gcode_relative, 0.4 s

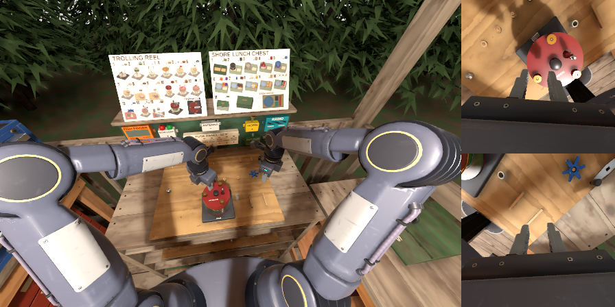R 443 -223 171, 2 3 -100, 75 -66 0, 30. L 430 38 179, 9 -8 -99, -70 -71 0, 32. Base. Camera 53 -12 723, 71 -10 -70, -14 -99 0

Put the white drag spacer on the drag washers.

T1 G91 G1 X0.4 Y77.6 Z-45.4 A4.8 B-3.6 C31.8 S30.0
T2 G91 G1 X38.4 Y81.9 Z-33.3 A2.1 B1.7 C13.4 S32.1
